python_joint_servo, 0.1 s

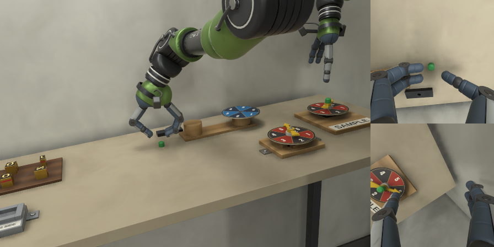R joints -1 28 64 17 -116 27, 622 -186 124, 22 0 -98, 89 -40 20, 126, tips 0 -75 146, 12 74 147, -12 74 147. L joints 9 15 66 -40 -70 -100, 562 360 30, 0 0 -100, 21 98 0, 31, tips 0 25 129, 12 -23 130, -12 -23 131. Torso joints 805. Camera -224 502 352, 90 -25 -35, -30 -95 -9
right.servo_j([-0.010, 0.493, 1.109, 0.297, -2.016, 0.465])
right.gripper.move(0.126)
right.move_thumb(0.000, -0.075, 0.146)
right.move_index(0.012, 0.074, 0.147)
right.move_middle(-0.012, 0.074, 0.147)
left.servo_j([0.149, 0.270, 1.145, -0.696, -1.217, -1.748])
left.gripper.move(0.031)
left.move_thumb(0.000, 0.025, 0.129)
left.move_index(0.012, -0.023, 0.130)
left.move_middle(-0.012, -0.023, 0.131)
torso.move(0.805)

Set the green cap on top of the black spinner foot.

right.servo_j([-0.009, 0.494, 1.107, 0.297, -2.016, 0.465])
left.servo_j([0.145, 0.295, 1.059, -0.706, -1.179, -1.701])
